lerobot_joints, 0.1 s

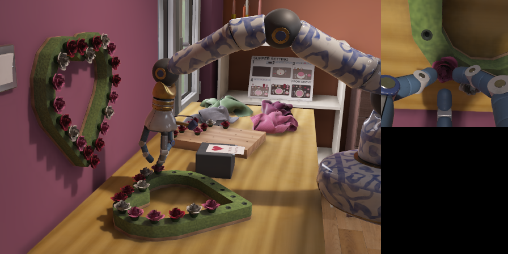R joints -15 55 -22 67 22 56 -71, 672 35 83, 10 0 -100, 46 89 5, 21, tips 0 -18 147, 16 9 147, -16 9 147. Torso joints 532. Base. Camera 305 1253 529, 21 -94 -27, -97 -22 1
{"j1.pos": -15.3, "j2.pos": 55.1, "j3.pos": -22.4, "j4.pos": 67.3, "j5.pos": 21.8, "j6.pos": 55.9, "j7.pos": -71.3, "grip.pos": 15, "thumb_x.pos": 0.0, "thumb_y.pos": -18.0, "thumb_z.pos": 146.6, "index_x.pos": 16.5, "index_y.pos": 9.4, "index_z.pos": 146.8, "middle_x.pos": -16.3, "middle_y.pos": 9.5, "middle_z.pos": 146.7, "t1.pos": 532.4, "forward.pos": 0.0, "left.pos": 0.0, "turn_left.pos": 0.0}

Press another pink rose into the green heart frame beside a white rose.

{"j1.pos": -15.3, "j2.pos": 55.5, "j3.pos": -22.2, "j4.pos": 67.3, "j5.pos": 21.9, "j6.pos": 55.5, "j7.pos": -71.3, "grip.pos": 11, "thumb_x.pos": 0.0, "thumb_y.pos": -16.0, "thumb_z.pos": 146.6, "index_x.pos": 14.5, "index_y.pos": 8.4, "index_z.pos": 146.8, "middle_x.pos": -15.3, "middle_y.pos": 8.5, "middle_z.pos": 146.7, "t1.pos": 532.3, "forward.pos": 0.0, "left.pos": 0.0, "turn_left.pos": 0.0}
